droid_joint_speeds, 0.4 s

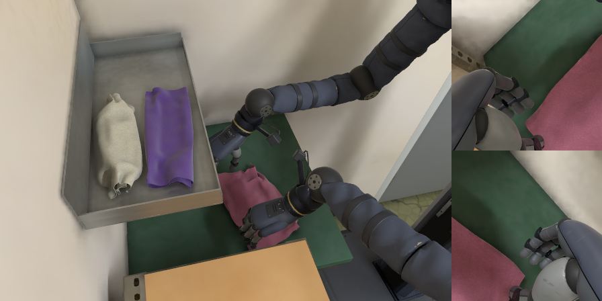R joints 10 16 -5 89 21 -59 -8, 562 -259 59, 3 0 -100, 98 19 3, 37, tips 15 21 124, 21 73 125, 4 73 125, -13 73 122, -27 76 109. L joints 55 9 -96 80 16 -65 83, 524 -59 61, 3 0 -100, -99 16 -3, 37, tips 15 -21 124, 21 -73 125, 4 -73 125, -13 -73 122, -28 -75 109. Torso joints 917. Camera 713 286 818, -18 -62 -76, -96 28 -1

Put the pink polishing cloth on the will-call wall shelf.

[0.08, -0.03, -0.03, -0.19, 0.00, 0.11, -0.04, 0.61, 0.000, 0.000, 0.000, 0.000, 0.000, 0.000, 0.000, 0.000, 0.000, 0.000, 0.000, 0.000, 0.000, 0.000, 0.000, 0.01, -0.05, -0.04, -0.20, 0.02, 0.15, 0.00, 0.62, 0.000, 0.000, 0.000, 0.000, 0.000, 0.000, 0.000, 0.000, 0.000, 0.000, 0.000, 0.000, 0.000, 0.000, 0.000, 0.001]
